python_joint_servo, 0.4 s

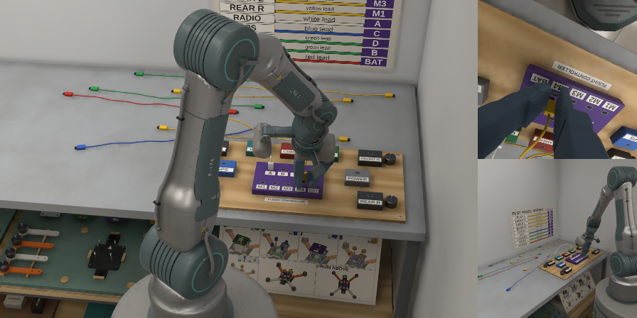R joints 56 10 131 20 33 -58, 295 -316 833, 22 0 -98, 25 97 5, 10. Torso joints 27. Base. Camera -881 94 1964, 74 -17 -65, -24 -97 -3
arm.servo_j([0.982, 0.183, 2.285, 0.341, 0.574, -1.005])
arm.gripper.move(0.010)
torso.move(0.027)
base.move(0.000, 0.000, 0.000)

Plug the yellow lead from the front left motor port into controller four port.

arm.servo_j([0.979, 0.181, 2.289, 0.342, 0.571, -1.003])
arm.gripper.move(0.000)
